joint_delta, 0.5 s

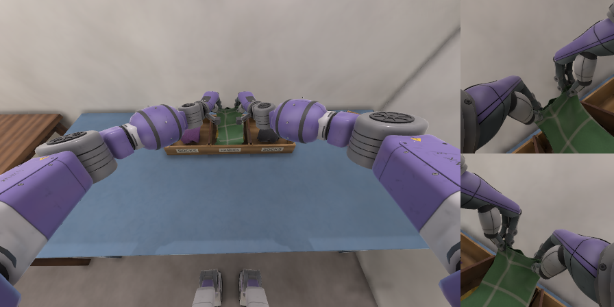R joints 86 23 -97 66 -9 -26 104, 693 -35 158, 48 24 -84, 83 17 52, 0, tips 16 43 123, 21 55 126, 4 52 123, -13 49 122. L joints 77 25 -80 67 -3 -25 84, 694 50 159, 48 -24 -84, -83 17 -53, 0, tips 13 -39 125, 21 -50 125, 4 -49 126, -12 -47 122. Torso joints 497. Base. Head 0 54. Camera 121 0 601, 59 0 -81, 0 -100 0

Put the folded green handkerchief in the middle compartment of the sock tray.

R480507510505479504504500t501515493i499487495m500498499r500500500 L474501514512476487507500t504477491i499513495m500507496r500499500 B500500500 E500500
